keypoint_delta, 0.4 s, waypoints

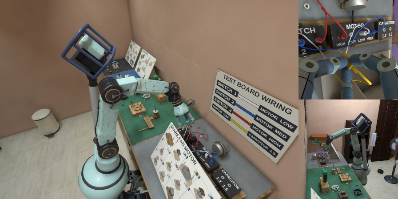R 180 697 649, 39 84 -38, -25 -31 -92, 7, tips 0 -10 143, 12 4 144, -12 4 144. Base. Camera 899, -5 59 80, 100 9 0

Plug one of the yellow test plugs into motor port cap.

R602538460404491433405484453t500500499i484498492m517499491
